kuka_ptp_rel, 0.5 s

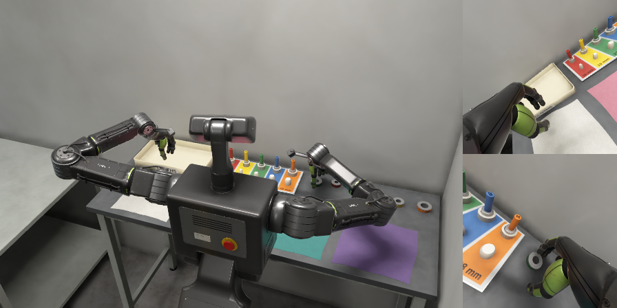R joints 64 42 -66 105 -137 78 -125, 544 -167 45, 0 0 -100, 100 4 0, 64, tips 15 7 124, 24 87 125, 7 86 125, -10 40 66, -21 39 60. L joints 47 104 -40 127 84 -58 33, 378 396 161, 0 0 -100, -100 1 0, 29, tips 15 -25 125, 24 -68 125, 6 -69 126, -10 -40 66, -21 -39 60. Torso joints 386. Base. Camera -885 -416 1172, 76 32 -57, 36 -93 -5

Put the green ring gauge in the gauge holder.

R: PTP_REL {A1 1.00, A2 -2.68, A3 -0.25, A4 -5.63, A5 -0.41, A6 -0.85, A7 -0.49}
L: PTP_REL {A1 0.04, A2 0.09, A3 -0.02, A4 0.08, A5 0.03, A6 0.04, A7 0.02}
L: GRIP(28.9)
